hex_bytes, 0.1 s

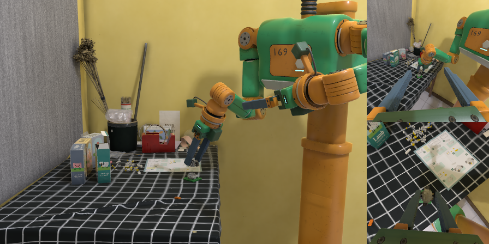R 31 318 1145, -33 89 32, 70 0 72, 35. L 180 105 881, -39 20 90, 87 -25 43, 80. Camera 378, 0 18 98, 100 0 0

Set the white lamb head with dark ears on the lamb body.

7E37F981D8097FE7F2AC5800800800800800800000
